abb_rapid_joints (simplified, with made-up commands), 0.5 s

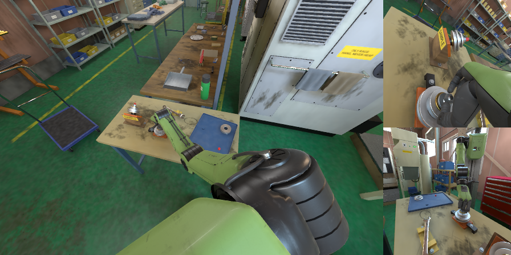R joints 32 -3 61 -55 -13, 663 -127 927, 2 -10 -100, 98 21 0, 12, tips 18 28 106, 18 66 108, 7 43 72, -10 41 64. Torso joints 868. Base. Head -32 54. Camera 112 -39 1614, 50 -31 -80, -53 -85 0
MoveAbsJ [32.1,-2.8,60.6,-55.3,-13.2], v10, fine, tool0;
g_MoveTo 11.9;
Set_thumb [17.8,27.8,105.8];
Set_index [17.8,66.2,108.2];
Set_middle [6.5,43.2,72.4];
Set_ring [-10.1,41.0,64.2];
Set_torso [868.1];
Set_base [0.0,0.0,0.0];
Set_head [-32.0,53.6];

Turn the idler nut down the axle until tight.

MoveAbsJ [30.7,-2.0,62.8,-56.3,-12.7], v30, fine, tool0;
g_MoveTo 12.1;
Set_thumb [17.8,27.8,106.7];
Set_index [17.8,65.8,108.1];
Set_middle [6.6,43.7,73.6];
Set_ring [-10.1,40.8,65.5];
